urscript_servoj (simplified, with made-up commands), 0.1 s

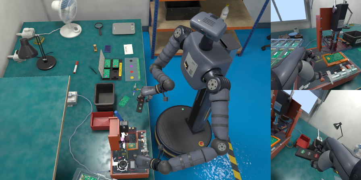R joints 31 3 -69 118 -32 -115 72, 444 18 220, 38 -5 -92, 87 -32 37, 20, tips 14 22 124, 14 69 125, 6 45 63, -10 43 56, -22 41 51. L joints 34 60 -43 74 121 -47 -27, 568 341 148, -5 -59 -80, -95 27 -14, 27, tips 15 -18 125, 15 -76 125, 6 -44 74, -10 -41 66, -22 -40 60. Torso joints 738. Base. Camera 758 838 1542, -19 -56 -81, -95 32 0
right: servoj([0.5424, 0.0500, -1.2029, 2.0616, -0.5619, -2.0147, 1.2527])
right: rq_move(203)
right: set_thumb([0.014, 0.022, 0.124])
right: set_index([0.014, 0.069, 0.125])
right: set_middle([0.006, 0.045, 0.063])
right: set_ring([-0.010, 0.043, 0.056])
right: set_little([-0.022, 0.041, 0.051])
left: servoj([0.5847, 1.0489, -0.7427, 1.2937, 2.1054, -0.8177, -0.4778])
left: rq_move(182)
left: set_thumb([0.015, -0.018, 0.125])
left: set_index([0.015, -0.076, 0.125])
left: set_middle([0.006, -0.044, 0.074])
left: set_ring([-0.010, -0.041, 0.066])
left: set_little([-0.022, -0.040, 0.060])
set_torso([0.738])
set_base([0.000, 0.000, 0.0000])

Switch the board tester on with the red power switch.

right: rq_move(244)
right: set_thumb([0.016, 0.048, 0.116])
right: set_index([0.019, 0.043, 0.117])
right: set_ring([-0.010, 0.042, 0.056])
left: servoj([0.5973, 1.0456, -0.7442, 1.2931, 2.0175, -0.7260, -0.5225])
left: rq_move(181)
left: set_thumb([0.014, -0.017, 0.124])
left: set_index([0.015, -0.077, 0.125])
set_base([0.000, 0.000, -0.0002])
